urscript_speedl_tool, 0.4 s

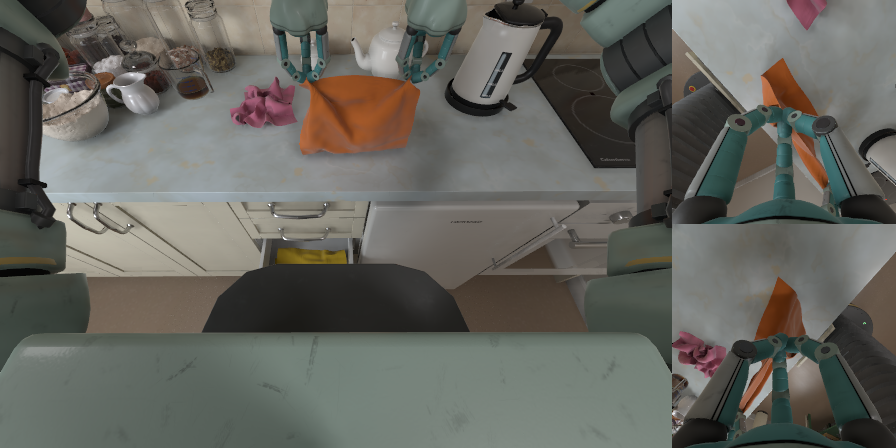R 152 268 486, 0 99 14, 1 14 -99, 0, tips 0 -2 146, 0 7 144, -9 -2 145. L -56 267 485, 0 99 14, 0 -14 99, 0, tips 0 5 147, 7 -5 146, -7 -3 146. Base. Head 0 60. Camera 1385, 0 87 50, 100 0 0

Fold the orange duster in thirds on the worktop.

speedl(in_tool([0.000, 0.101, 0.075, -0.12, -0.02, 0.00]), a=5) # right
rq_move(167) # right
set_thumb([0.000, 0.000, 0.000]) # right
set_index([0.000, 0.000, 0.000]) # right
set_middle([0.000, 0.000, 0.000]) # right
speedl(in_tool([0.002, -0.102, 0.074, 0.14, 0.00, 0.00]), a=5) # left
rq_move(165) # left
set_thumb([0.000, 0.000, 0.000]) # left
set_index([0.000, 0.000, 0.000]) # left
set_middle([0.000, 0.000, 0.000]) # left
set_base([0.000, 0.000, 0.000])
set_head([0.00, 0.00])
